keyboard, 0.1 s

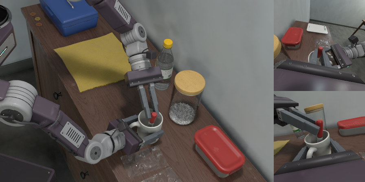R 116 1021 790, 72 31 62, 65 1 -76, 77. L 114 950 781, 27 56 -79, -95 0 -32, 16. Camera 1873, 5 73 68, 100 -7 0

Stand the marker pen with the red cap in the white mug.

R> x10 L> x16
